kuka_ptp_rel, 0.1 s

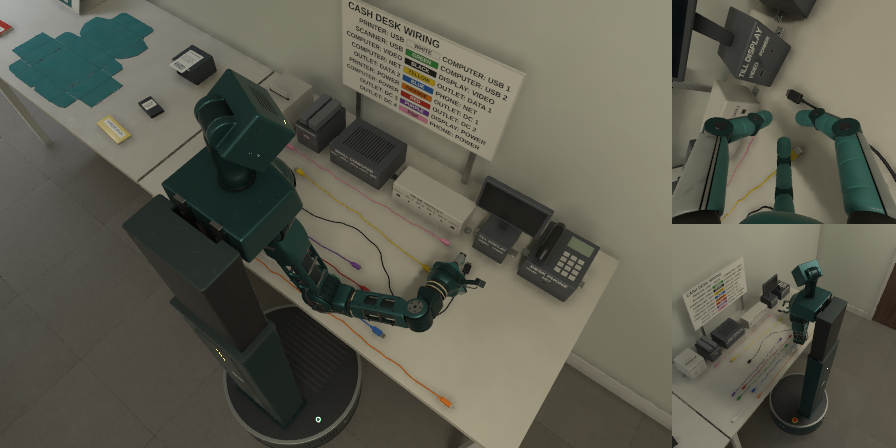R joints 74 12 100 82 -76 113, 401 -344 84, 74 0 -67, -67 0 -74, 33, tips 0 -25 153, 21 12 153, -22 13 153. Torso joints 595. Base. Camera -262 -474 1292, 41 34 -85, 62 -79 -3

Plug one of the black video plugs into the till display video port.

PTP_REL {A1 -1.13, A2 2.49, A3 -5.00, A4 1.12, A5 -0.94, A6 -2.69}
GRIP(33.7)
